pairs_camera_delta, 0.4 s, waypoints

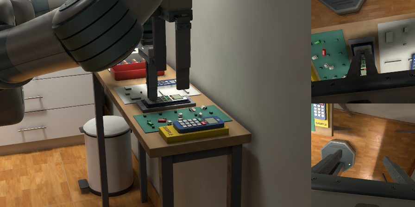R 31 -61 1056, 3 94 34, 30 32 -90, 128. L -10 -26 1606, 3 94 33, -28 -31 91, 13. Camera 555, -3 -94 -34

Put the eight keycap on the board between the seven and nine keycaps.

R: position x=+0 y=+0 z=+0 rotation rx=+0.0 ry=+0.1 rz=+0.0 | L: position x=+0 y=+0 z=+0 grip=+15
